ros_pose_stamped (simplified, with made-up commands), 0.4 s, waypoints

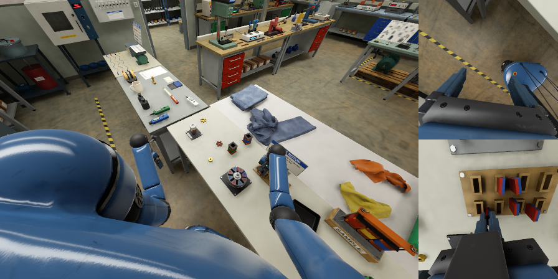R 593 -125 52, 0 0 -100, -38 -92 0, 9. L 342 495 131, 5 4 -100, -7 -100 -5, 94. Base. Camera 99 30 862, 57 25 -78, 40 -92 0
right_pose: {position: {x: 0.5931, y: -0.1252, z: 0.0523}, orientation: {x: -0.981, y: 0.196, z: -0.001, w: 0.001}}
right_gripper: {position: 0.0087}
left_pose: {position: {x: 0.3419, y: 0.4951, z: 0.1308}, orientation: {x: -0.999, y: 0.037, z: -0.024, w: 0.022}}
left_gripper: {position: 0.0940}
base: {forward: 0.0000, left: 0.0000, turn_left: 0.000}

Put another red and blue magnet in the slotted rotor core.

right_pose: {position: {x: 0.5934, y: -0.1249, z: 0.0615}, orientation: {x: -0.981, y: 0.196, z: -0.002, w: 0.001}}
right_gripper: {position: 0.0003}
base: {forward: 0.0001, left: 0.0001, turn_left: 0.000}
